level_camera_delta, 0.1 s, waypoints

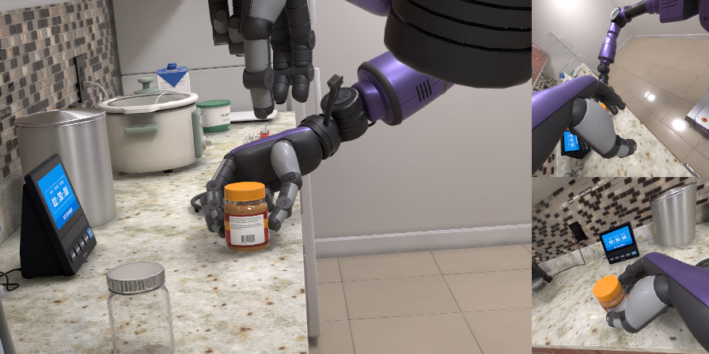R -66 428 1540, -17 54 -82, -98 0 20, 68, tips 27 35 217, 41 130 219, 11 129 220, -18 76 98, -39 74 89. L 2 150 1159, 0 100 0, -30 0 -95, 92, tips 26 -23 218, 41 -141 219, 11 -141 219, -17 -70 116, -37 -68 104. Camera 476, -2 22 97, 100 8 0

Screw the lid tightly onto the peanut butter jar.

R500501499500500500487t499500500i500499500m500499500r501500499l500500501 L500500500500501500501t501500500i501500500m500500500r500500500l500500500
